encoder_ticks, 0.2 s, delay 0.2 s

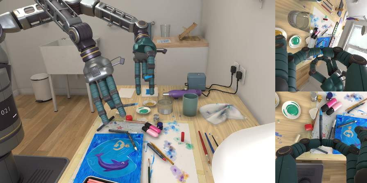R joints -64 74 -68 107 68 30 46, 754 -42 93, 39 -13 -91, 13 -97 19, 2, tips 0 -17 207, 37 124 232, 0 13 211, -37 124 232. L joints 32 61 36 67 7 54 91, 894 111 184, 19 -81 -56, 25 -51 82, 3, tips 0 19 208, 37 -133 230, 0 -13 211, -37 -124 232. Torso joints 20. Camera 971 -868 514, -13 91 -38, 99 12 -4
1323,2890,1278,3266,2825,2387,2577,2,0,-17,207,37,124,232,0,13,211,-37,124,232,2408,2737,2460,2805,2124,2668,3086,3,0,19,208,37,-133,230,0,-13,211,-37,-124,232,20

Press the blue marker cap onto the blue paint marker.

1331,2725,1338,3331,2915,2302,2178,1,0,-6,201,37,124,232,0,-6,200,-37,125,232,2390,2730,2458,2838,2126,2624,3100,0,0,10,203,37,-142,224,0,-2,205,-37,-124,232,20
